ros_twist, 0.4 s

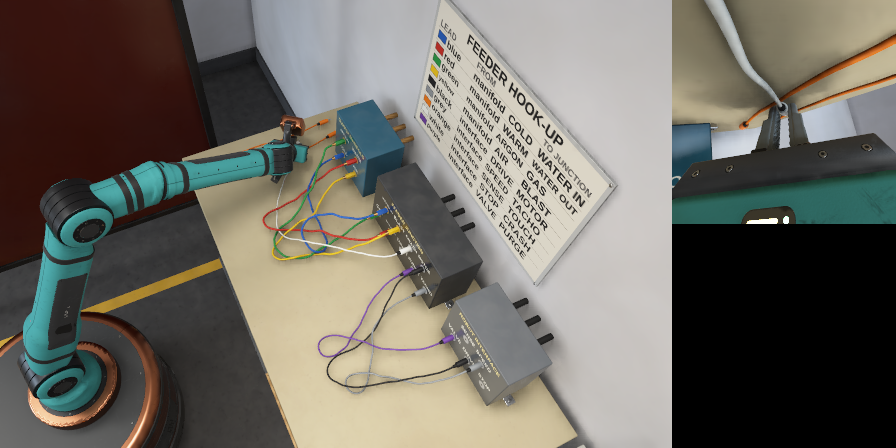R 992 116 17, 60 48 -64, -62 78 0, 12. Camera 374 -826 1352, 34 40 -85, 79 -62 3

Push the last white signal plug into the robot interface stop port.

twist: {linear: {x: -0.022, y: -0.009, z: 0.209}, angular: {x: 0.00, y: 0.00, z: -0.02}}
gripper: {position: 0.000}
